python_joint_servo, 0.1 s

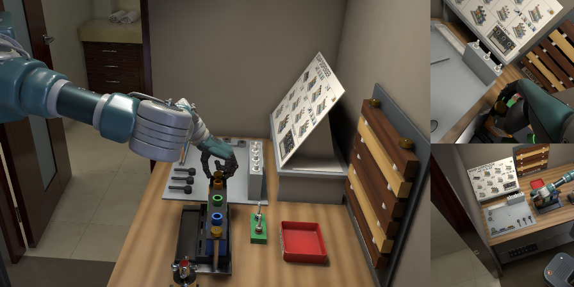R joints 76 43 -103 105 35 -71 95, 563 -137 139, -1 -1 -100, 96 -29 0, 34, tips 14 22 124, 24 71 125, 6 71 125, -10 40 66, -22 39 60. Torso joints 857. Base. Camera 125 -987 750, 40 79 -47, 90 -44 2
arm.servo_j([1.331, 0.750, -1.789, 1.824, 0.610, -1.244, 1.653])
arm.gripper.move(0.034)
arm.move_thumb(0.014, 0.022, 0.124)
arm.move_index(0.024, 0.071, 0.125)
arm.move_middle(0.006, 0.071, 0.125)
arm.move_ring(-0.010, 0.040, 0.066)
arm.move_little(-0.022, 0.039, 0.060)
torso.move(0.857)
base.move(0.000, 0.000, 0.000)

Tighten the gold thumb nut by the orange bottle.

arm.servo_j([1.408, 0.854, -1.882, 1.818, 0.700, -0.831, 1.187])
arm.gripper.move(0.023)
arm.move_thumb(0.015, 0.030, 0.124)
arm.move_index(0.024, 0.067, 0.125)
arm.move_middle(0.007, 0.066, 0.125)
arm.move_ring(-0.010, 0.040, 0.065)
arm.move_little(-0.021, 0.039, 0.060)
